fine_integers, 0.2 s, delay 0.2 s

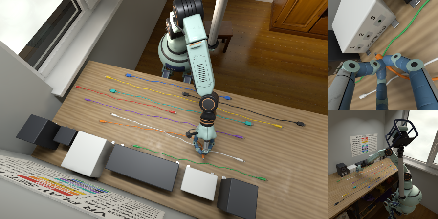R 610 309 839, 67 16 -73, -70 -19 -69, 0, tips 0 -3 140, 10 2 144, -10 2 143. Base. Camera 789 226 1649, -38 -18 -91, -31 95 -6
60998,30901,83886,-19629,15177,-6160,0,0,-320,14010,985,161,14362,-1007,182,14349,0,0,0

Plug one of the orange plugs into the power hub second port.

63038,31906,82808,-18414,17803,-6455,2325,0,1204,12877,-2091,-1203,11707,2011,-1145,11778,-1,24,0
